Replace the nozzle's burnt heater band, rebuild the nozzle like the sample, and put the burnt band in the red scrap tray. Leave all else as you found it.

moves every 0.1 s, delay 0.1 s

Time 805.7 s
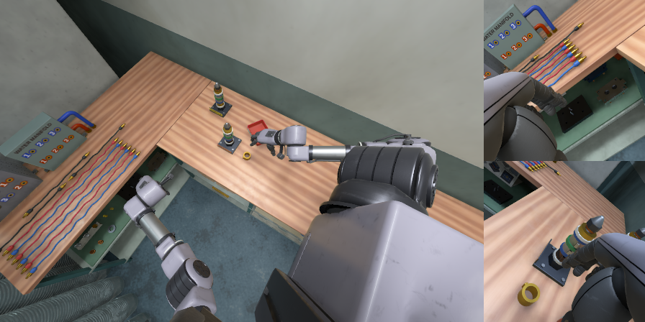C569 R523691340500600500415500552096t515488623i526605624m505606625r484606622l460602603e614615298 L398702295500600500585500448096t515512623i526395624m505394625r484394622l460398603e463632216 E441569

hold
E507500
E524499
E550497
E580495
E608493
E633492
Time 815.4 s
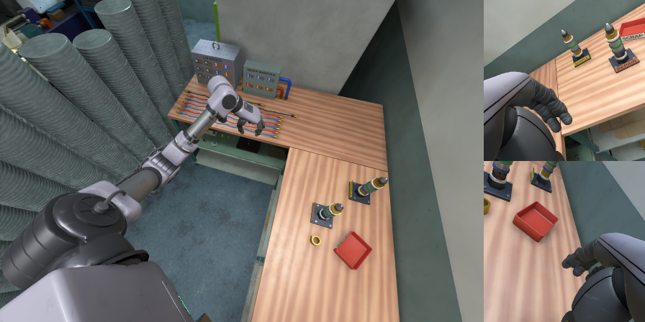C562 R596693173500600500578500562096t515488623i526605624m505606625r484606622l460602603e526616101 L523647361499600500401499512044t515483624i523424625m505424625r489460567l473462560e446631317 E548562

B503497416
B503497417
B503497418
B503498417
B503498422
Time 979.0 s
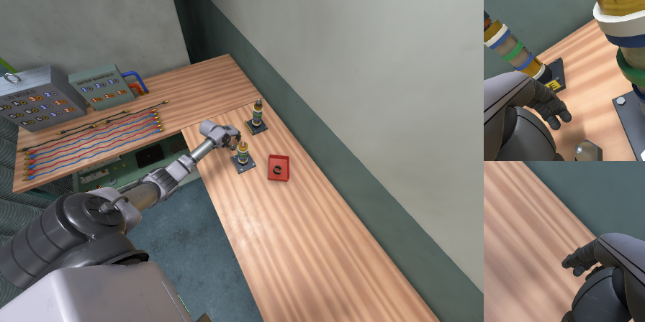C563 R596693181500600500574500567096t515488623i526605624m505606625r484606622l460602603e530616105 L490704389502600502425502434052t515487624i523420626m505420625r489460566l473463559e434639302 E548562

L500521498m500505500
L500522499t500496500i499505500m500505500
L500516500t500497500i499505500m500505500
L501509500t500497500i499505500m500505500
L500505500t500497500i499506500m500505500
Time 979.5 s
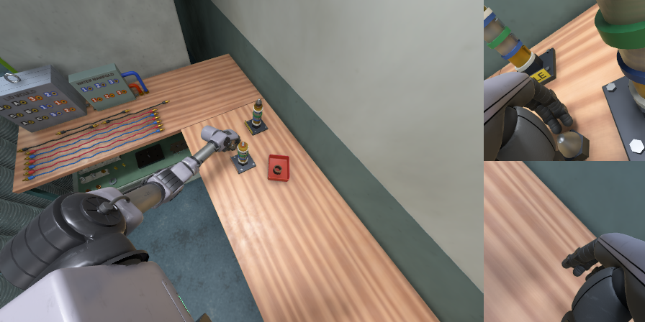C563 R596693181500600500574500567096t515488623i526605624m505606625r484606622l460602603e530616105 L489713388502600502425502434038t515481624i523427626m505427625r489460566l473463559e439640302 E548562

Lt500497500i499506500m500505500
Lt500496500i499506500m500505500
Li500501500m500505500
Lt500500501m500505500
Lt500495499i500505499m500502499
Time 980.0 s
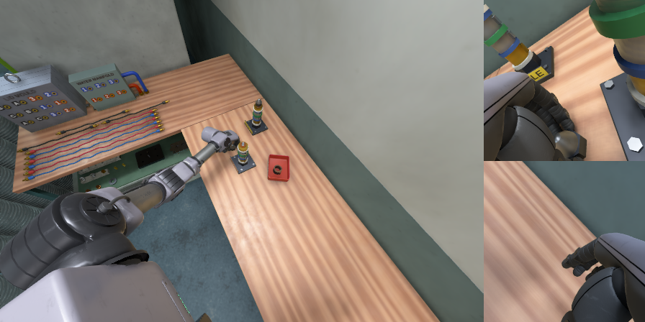C563 R596693181500600500574500567096t515488623i526605624m505606625r484606622l460602603e530616105 L490714388502600502425502434029t515478624i522433626m505434626r489460566l473463559e439640302 E548562

Lt501484496i499510497m500506497r500500498l500499498
Lt502473492i499514496m500510495r500500497l500500497
Lt503472491i499515496m500512495
Lt503472491i499516495m500513495r500500497l500500498
Lr500500497l500500498
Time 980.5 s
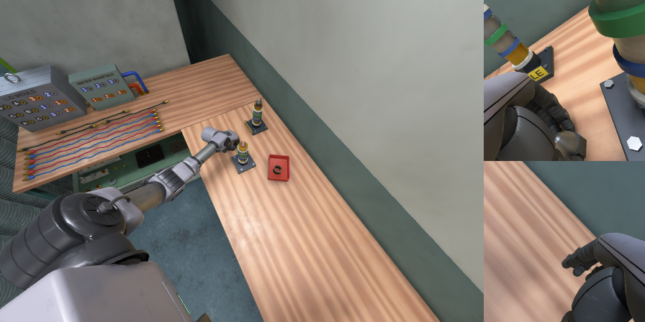C563 R596693181500600500574500567096t515488623i526605624m505606625r484606622l460602603e530616105 L489714388502600502425502434025t515476624i522435626m505435625r489460563l473463557e439640302 E548562

Ll500500498
L500499500r500500497l500500498
L500494500
L500486500r500499497l500499498
L500473500
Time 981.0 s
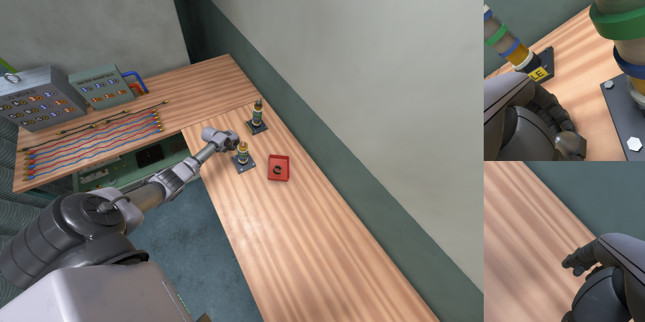C563 R596693181500600500574500567096t515488623i526605624m505606625r484606622l460602603e530616105 L489712388502600502425502434025t515476624i522435626m505435625r489460559l473462554e438640302 E548562

L501462499
L504454495500498500500t504472491r500499498l500499498
L507450489500496500500
L510450484500494500500
L512451481500493500500
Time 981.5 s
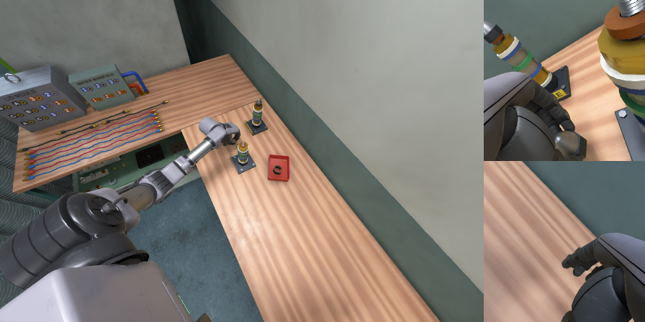C563 R596693181500600500574500567096t515488623i526605624m505606625r484606622l460602603e530616105 L491690385501600502428503431025t515476624i522435626m505436625r488458556l472461551e428640300 E548562

L513451480500493500500
L513452480499493500500
L514452479499493500500
L516456477500492500500
L517473474500491500500
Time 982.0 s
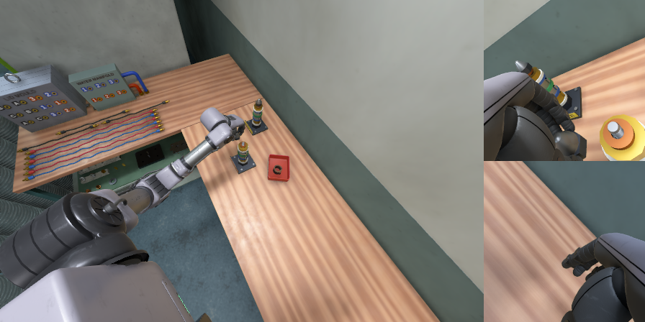C563 R596693181500600500574500567096t515488623i526605624m505606625r484606622l460602603e530616105 L497667375501600503437503423025t515476624i522435626m505436625r488458556l472461551e428641298 E548562

L518491473499491500500
L513505481499494500500
L506510492
L501508499
L500503500
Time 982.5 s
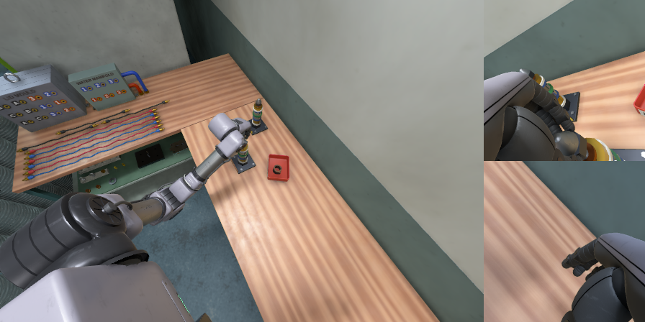C563 R596693181500600500574500567096t515488623i526605624m505606625r484606622l460602603e530616105 L504662365501600503447503415025t515476624i522435626m505436625r488458556l472461551e439647288 E548562

hold
hold
L500502501
L500504502
L500504502500499500500
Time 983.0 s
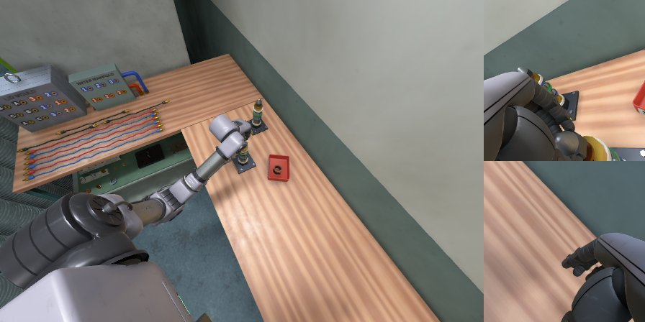C563 R596693181500600500574500567096t515488623i526605624m505606625r484606622l460602603e530616105 L504664365501600503446503416025t515476624i522435626m505436625r488458556l472461551e439647288 E548562

L500503501
L500502501
hold
hold
L499499500
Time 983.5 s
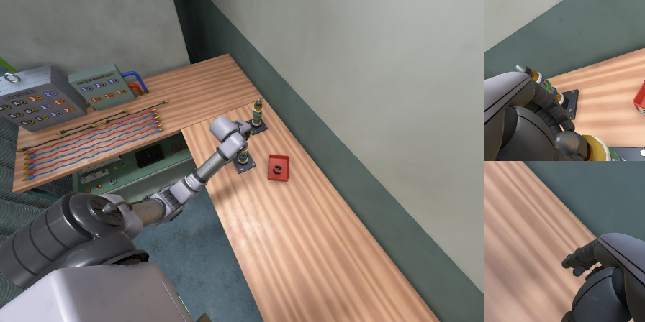C563 R596693181500600500574500567096t515488623i526605624m505606625r484606622l460602603e530616105 L504665365501600503447503415025t515476624i522436626m505436625r488458556l472461551e439647288 E548562

L500499499
L501500499
L502500500
L501500502
hold
L499501500
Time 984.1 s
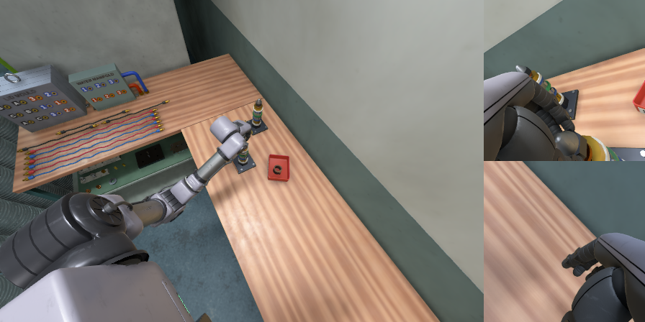C563 R596693181500600500574500567096t515488623i526605624m505606625r484606622l460602603e530616105 L504666366501600503447503415025t515476624i522436626m505436625r488458556l472461551e440647288 E548562

hold
hold
hold
L500501500500508500500
L500502500500516500500
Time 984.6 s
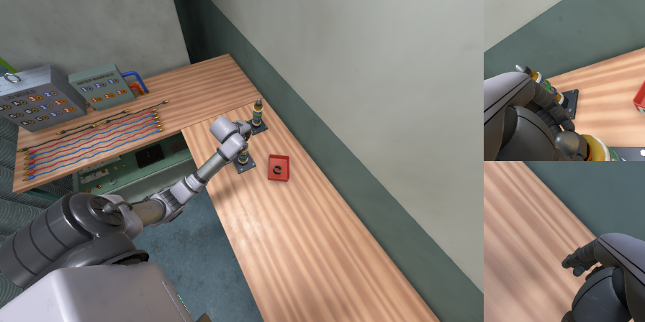C563 R596693181500600500574500567096t515488623i526605624m505606625r484606622l460602603e530616105 L504666365501600503444503417025t515476624i522436626m505436625r488458556l472461551e438647288 E548562

L499502501500519500500
L500501501500518500500
L499500501500511500500
hold
hold
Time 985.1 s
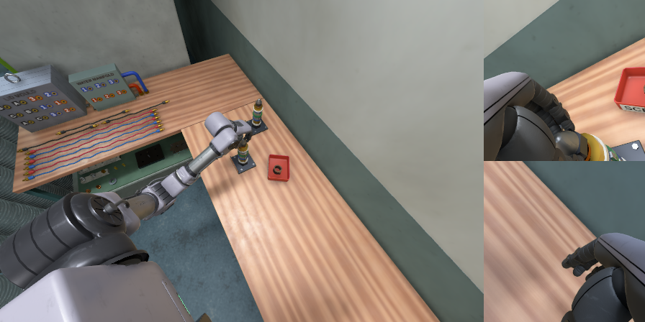C563 R596693181500600500574500567096t515488623i526605624m505606625r484606622l460602603e530616105 L504667365502600502426503433025t516476624i522436626m505436625r488458556l472461551e432644293 E548562

Lt501471490m500511495r500499500l500499500
L499501500t501478494i499512497m500508497
L498501499499500501500t500492499i500504499m500503499r500500501
L497502500498499502500t500501500i500499500m500500499r500501500l500501500
L497502509498498502500m500500499
L499502519499498501500t500501500
L506500523500498500500t500501500i500499500m500499501
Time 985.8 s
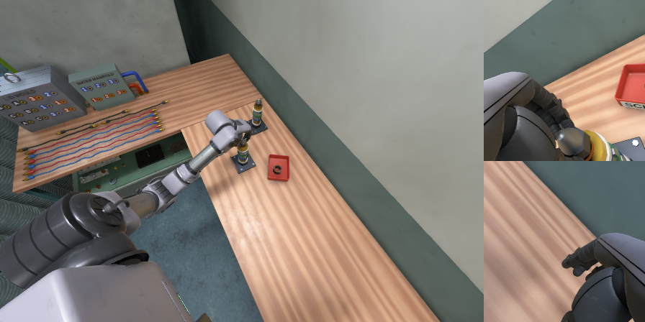C563 R596693181500600500574500567096t515488623i526605624m505606625r484606622l460602603e530616105 L503667367500600500427500432030t516480625i522434626m505435625r488458556l472461551e432644294 E548562

L515499521501498500500t500500499i500497500m500496501
L521499514500498500500t500501499i501492500m500492501r500501503l500501502
L523500505500498499500t502502499i501490500m500489500r500501505l500501504
L521500496500497499500t504504500i501490500m500489500r500502506l500500506
L516501486500497500500r500501506l500501505
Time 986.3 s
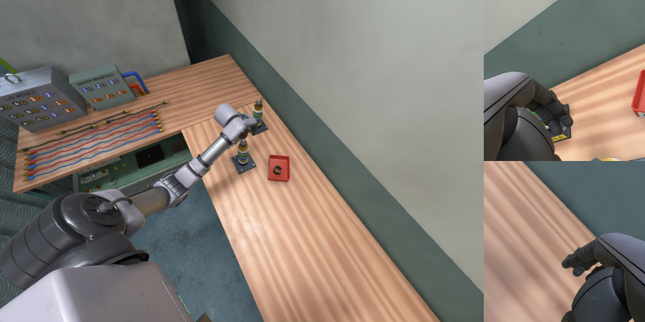C563 R596693181500600500574500567096t515488623i526605624m505606625r484606622l460602603e530616104 L512667375500600500430500429044t511483623i523424626m505424625r489459560l473462555e446642297 E548562

L507502480500497500500t506507501m500497500r500501505l500501504
L498504477500497500500t506510501
L488505482500497500500t504512501r500500502l500500502
L482503489t500513501
L480501499500498500500t497510500
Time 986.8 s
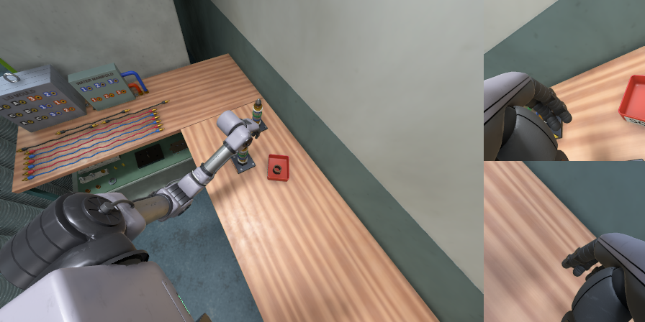C563 R596693181500600500574500567096t515488623i526605624m505606625r484606622l460602603e530616105 L510668367500600500433500426053t521489625i523421626m505421626r489460566l473463559e443646291 E548562

L482500507500498500500t495505500
L488500514500498500500t496500500
L494500517500498500500t497494500
L503500517500498500500t498491500
L510499515500498500500t499491500
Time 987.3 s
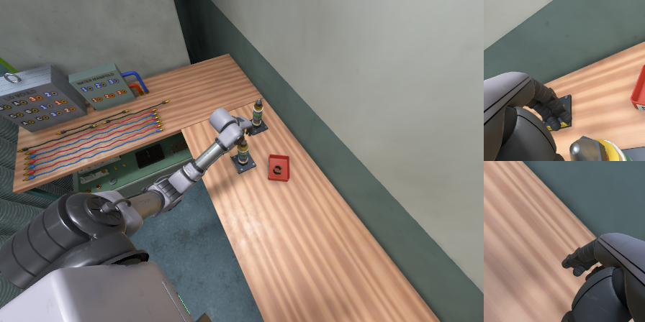C563 R596693181500600500574500567096t515488623i526605624m505606625r484606622l460602603e530616105 L505668373500600500435500424057t515493625i523421626m505421626r489460566l473462560e438644295 E548562

L516500508500498500500t501491500
L519500501500497500500t503491500
L518500491t505492500
L514501484500497499500t507497500
L505503480500497500500t506502500
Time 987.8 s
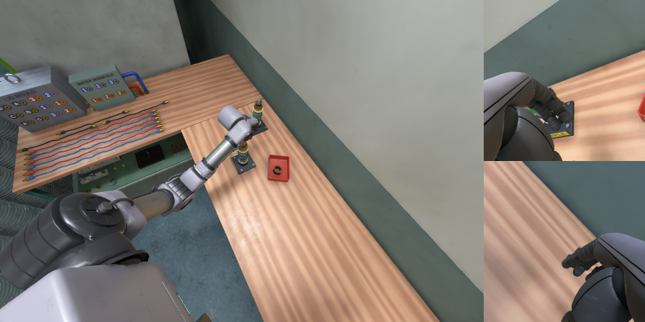C563 R596693181500600500574500567096t515488623i526605624m505606625r484606622l460602603e530616104 L513667374500600500438500421042t514478624i523421626m505421626r489460566l473462560e449644294 E548562

L496504479t505506500
L487503484500498500500t502509501
L482502491500497500500t499512501
L479502500t496512501
L481501509500498501500t493510500
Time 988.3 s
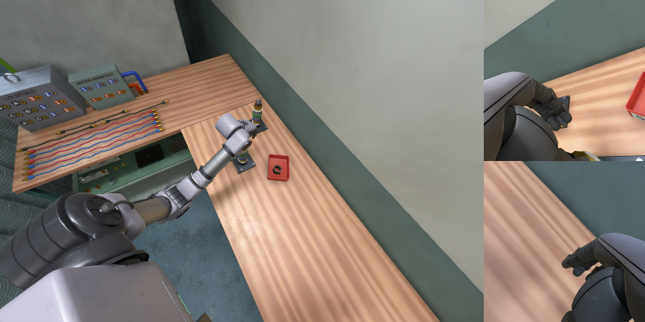C563 R596693181500600500574500567096t515488623i526605624m505606625r484606622l460602603e530616105 L509668367500600500442500419048t522484624i523421626m505421626r489460566l473462560e445646290 E548562

L487500516500498500500t492504500
L495499519500498500500t493499500
L505499517t495495500
L512500514500498500500t497492500
L517500506t501491500
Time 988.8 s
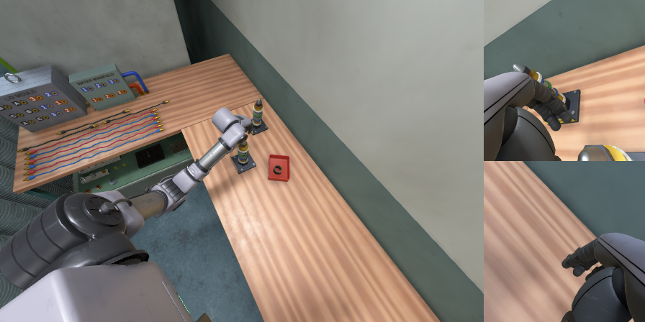C563 R596693181500600500574500567096t515488623i526605624m505606625r484606622l460602603e530616105 L506668376500600500444500417056t510492624i523421626m505421626r489460566l473462560e443643296 E548562

L519501498500498500500t503493500
L517501490500497500500t506494500
L512501483500497500500t508498500
L502503479500497500500t508503501
L493504479t506507501
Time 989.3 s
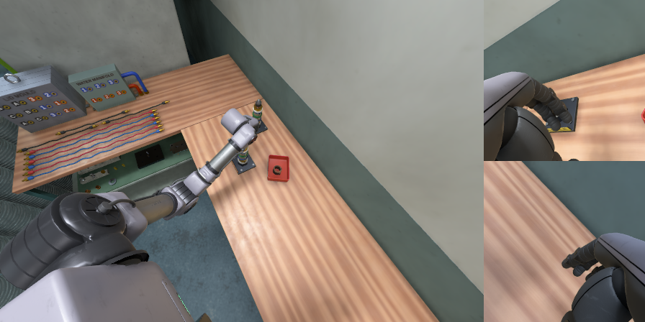C563 R593696178500600500574500567096t515488623i526605624m505606625r484606622l460602603e526619102 L510671370500600500447500415041t516477623i523421626m505421626r489460566l473462560e448648289 E548562

L485504485500498500500t503510501
L480504492500497500500t499512501
L479502501t495511501
L481501510500498501500t493508501
L489500517500498501500t492502500
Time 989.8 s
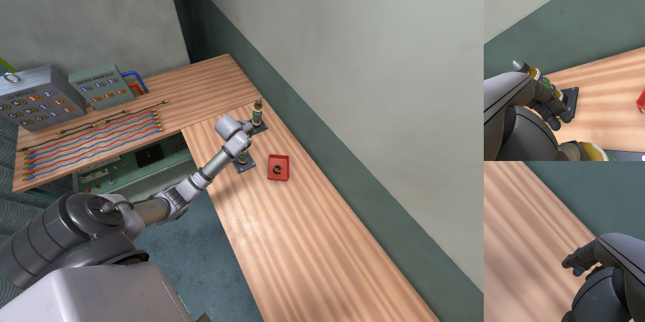C563 R596693181500600500574500567096t515488623i526605624m505606625r484606622l460602603e530616105 L505668369500600500451500413056t521492625i523421626m505421626r489460566l473462560e444647289 E548562

L497500519500498500500t493497500
L507499517t495493500
L513499512500498500500t498491500
L518500504t502490500
L519500496500498500500t505490500
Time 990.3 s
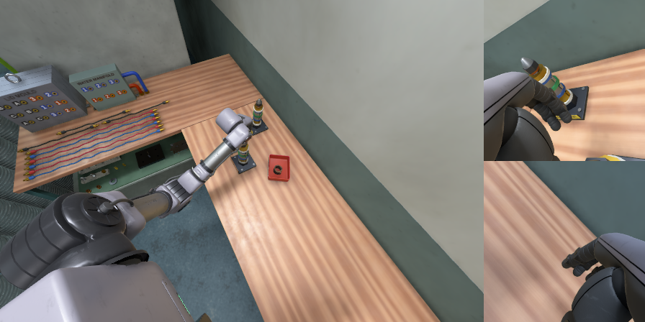C563 R596693181500600500574500567096t515488623i526605624m505606625r484606622l460602603e530616105 L507668377499600500454500411053t507489624i523421626m505421626r489460566l473462560e448644294 E548562

L516501488500497499500t508493500
L510502481t508499500
L499504478499497500500t507504500
L491503481500497501500t504508501
L484504487t501513502
